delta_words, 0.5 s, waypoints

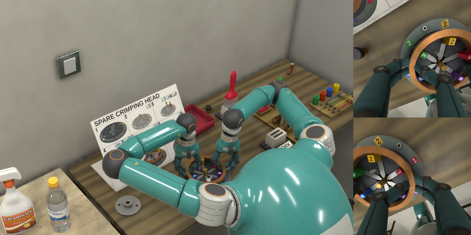R 204 1318 1350, -5 100 0, 98 5 17, 5, tips 0 -12 145, 12 10 146, -12 11 146. L 64 1318 1327, 5 100 2, 98 -5 17, 6, tips 0 12 145, 12 -10 146, -12 -11 147. Base. Camera 2172, 1 63 78, 100 -2 0

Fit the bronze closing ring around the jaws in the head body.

R down 10 tipaway 0 close 5t500522488i500482492m500484492 L down 10 tipaway 0 close 6t500479489i500518491m500515494 B500500500
